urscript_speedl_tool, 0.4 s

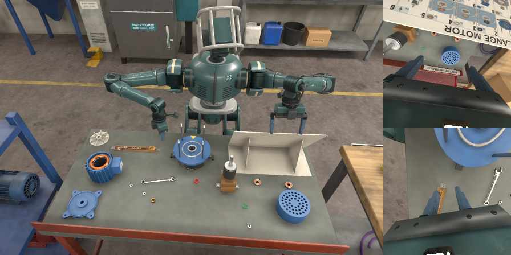R -172 949 921, 0 100 0, 38 0 -92, 38. L 391 752 752, 3 96 -27, 100 -6 -8, 110. Base. Camera 1839, -1 69 72, 100 1 0

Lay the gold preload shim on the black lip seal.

speedl(in_tool([-0.131, -0.093, 0.130, -0.01, 0.00, 1.06]), a=5) # right
rq_move(144) # right
speedl(in_tool([0.000, 0.000, 0.000, 0.00, 0.00, 0.00]), a=5) # left
rq_move(0) # left
set_base([0.000, 0.000, 0.000])
